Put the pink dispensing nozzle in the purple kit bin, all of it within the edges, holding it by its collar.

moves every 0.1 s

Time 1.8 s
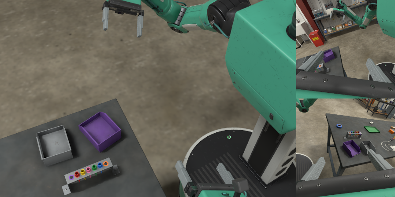C552 R480708478498541409409461484110e538754552 L534702356472528592590541515110e613754303

R501499500 L501499500
R500499495500502499500
R499500487500504498500
R497502476501508497500
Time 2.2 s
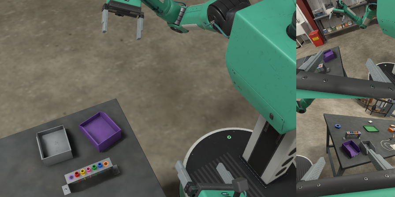C552 R479708474495541409408463488110e537754552 L533702356472528592590541515110e612754303

R494504464502513495500
R493505458502516494500
R492505455501517494500
R491506455501517494500
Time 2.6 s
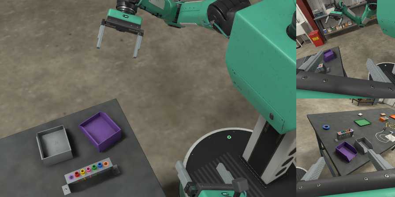C552 R475711456478545414405472510110e533749554 L534702356472528592590541515110e612754302

R491506455501517493500
R492506455501517493500e462470501
R492506458501516494500e457470494
R492506462501515494500e456476485
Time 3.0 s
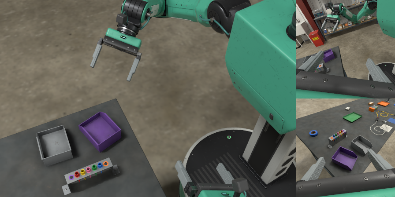C552 R471714436463550422407481532110e517737555 L533702356472528592590541515110e612754302

R492506464501515494500e456494468
R492506465501515495488e459515450
R492507462502515495500e461524435
R491508458502516494486e463523426
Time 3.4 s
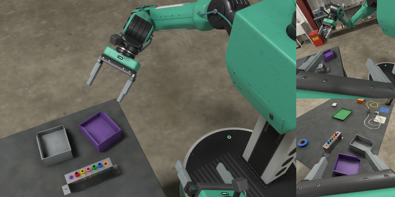C552 R467717419451556433415488552088e499740534 L533702356472528592590541515110e612754302

R491508456501517493500
R491509456501517493488
R491509456502517493500
R492510457502516493488e480493441
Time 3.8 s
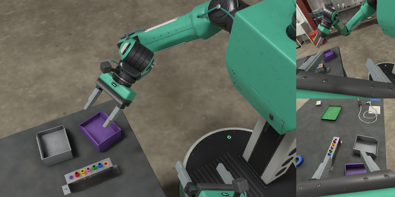C552 R463722399443564449430495572064e488747502 L534702355472528592590541515110e612754302

R492512457502516493500e477478454
R491513458501517494488e478471458
R491513461501516494500e482472460
R492512465501514494500e487475462
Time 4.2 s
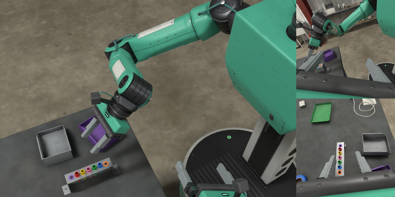C552 R459728380438571465450499587050e479736482 L534702355472528592590541515110e613754302

R494510474501511495500e491479472
R497507484500507496500e493482483
R499503493500504498500e496489492
hold
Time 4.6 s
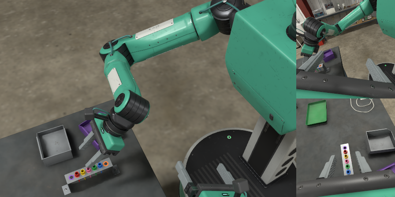C552 R458731374438573472459500591050e476728473 L534702355472528592590541515110e613754302

hold
R500500501
R500500500500499500495
R501506500e498497504
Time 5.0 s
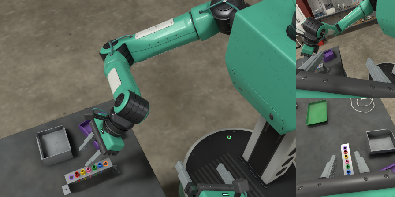C552 R458731373438573472458500591045e476728473 L534702355472528592590541515110e613754303

R501514500500500500494e496493508
R500522499499499499500e495490510
R500527498499499499495e497495510
R499524499
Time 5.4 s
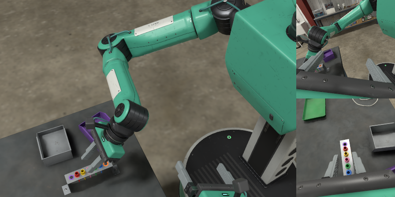C552 R458742372439574471458500591034e474725477 L534702355472528592590541515110e613754302

R499519499500500500494
R499512499
R500507500
R500503501
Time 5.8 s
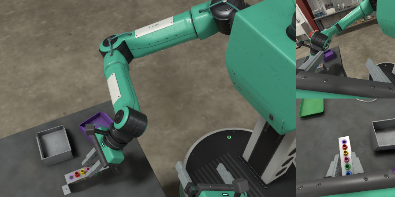C552 R457747372439574471458500591028e475727478 L534702355472528592590541515110e613754302

R500500501
hold
R501499501500500500481
R501499501
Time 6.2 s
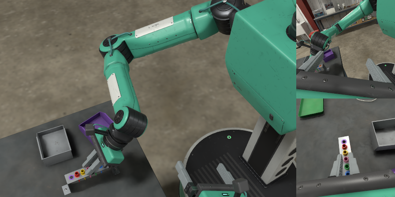C552 R457747372439574471458500591011e475727478 L534702355472528592590541515110e613754302

hold
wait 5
R501498501
hold
hold
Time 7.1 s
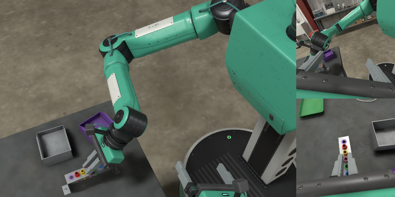C552 R457747372439574471458500591011e475727478 L534702355472528592590541515110e613754302

hold
R501493501
R501485501
R501475501
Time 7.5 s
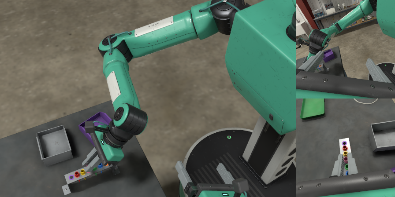C552 R457742372439574471458500591011e474726477 L534702355472528592590541515110e613754302

R501467501e491475496
R501460503500502500500e488463496
R502458507500505499500e488456496
R507464520500511498500e489453503
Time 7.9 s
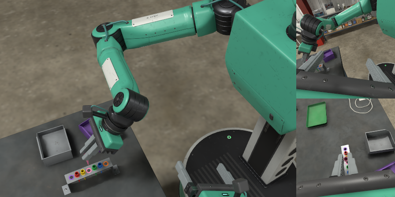C552 R457728373438574473461500592011e470712476 L534702355472528592590541515110e613754303

R512475535500516497500e491452513
R516489545500518497500e494459521
R517500549501519497500e497466522
R517508550501519496500e499469524 Le500499500
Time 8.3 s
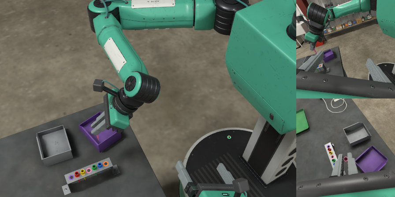C552 R464722394436577492489501599011e467693484 L534702355472528592590541515110e613754303

R517513549501518496500e501470524 Le499499499
R516519545501517497500e502475520
R514522538501516497500e503477513
R510520527501513497500e502480508
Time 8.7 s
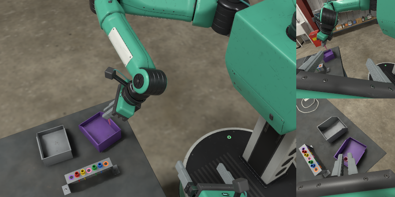C552 R470730412439579508513500599011e468681493 L534702355472528592590541515110e613754302

R507514515500508498500e501489503
R504507507500504499500e500495501
Re500498499
hold
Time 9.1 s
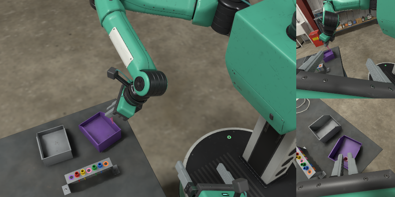C552 R471733414440580511519500598011e468677494 L534702355472528592590541515110e613754302

hold
R501509500500500498500e500498499
R501519500500500497500e500496498
R500526500499501496500e499504500
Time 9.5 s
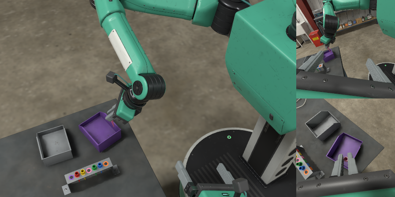C552 R471739414443581511519500598011e468676493 L534702355472528592590541515110e613754302

R499529500499501495500e498513502
R496526502e499514502
R493518503499500498500
R489510503
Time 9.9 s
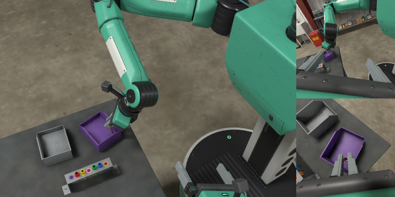C552 R468749414447584511520500598011e468682495 L534702355472528592590541515110e612754302

R485506504
R485507504
R485508504
R486511504
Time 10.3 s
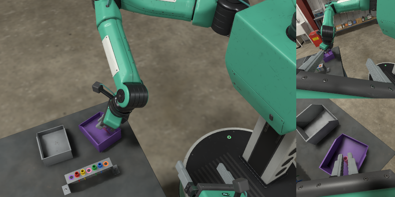C552 R461752416447584510520500598012e468683498 L534702355472528592590541515110e612754302

R487513504
R490515503
R492514502
R495513502
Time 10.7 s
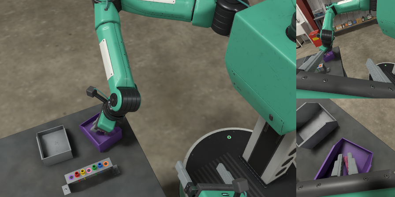C552 R457759417447584511520500598011e468686500 L534702355472528592590541515110e612754302

R498510501
R500505501e499501498
Re500497497
hold
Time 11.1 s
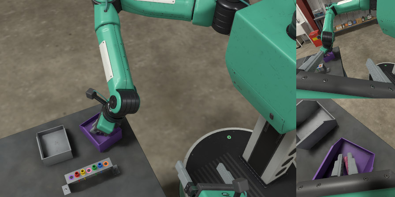C552 R456761417447584511520500598011e468687499 L534702355472528592590541515110e613754302

hold
hold
hold
R501499500500500501513
hold
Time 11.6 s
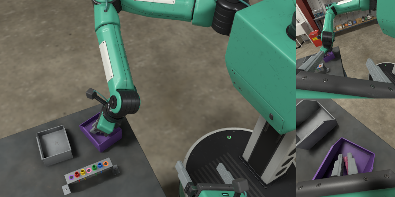C552 R456761417447584511520500598012e468687499 L534702355472528592590541515110e613754302

hold
hold
R502495501
R503489500
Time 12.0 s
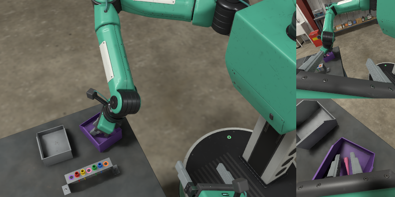C552 R457761417447584511520500598024e468687499 L534702355472528592590541515110e613754302

R505478499
R509466499
R514458498
R516455497e501478498
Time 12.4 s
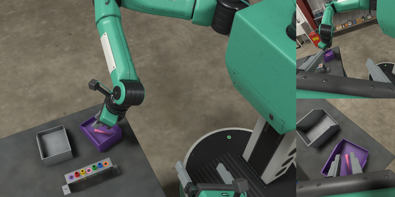C552 R460747416447584510520500598024e469681500 L534702355472528592590541515110e613754302

R518457496500500499536e502476494
R518460497
R515468498
R511479498
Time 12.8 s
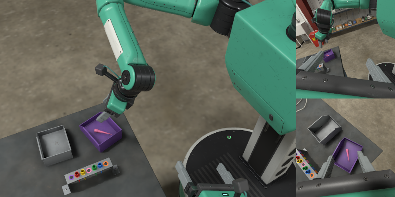C552 R467732415447584510519500598060e470672498 L534702355472528592590541515110e613754302

R506489499
R502495500
R501498501
hold
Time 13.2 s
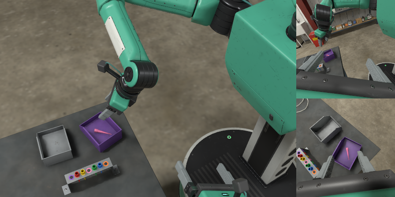C552 R469727414447584511520500598060e470671498 L534702355472528592590541515110e613754302

hold
hold
hold
hold
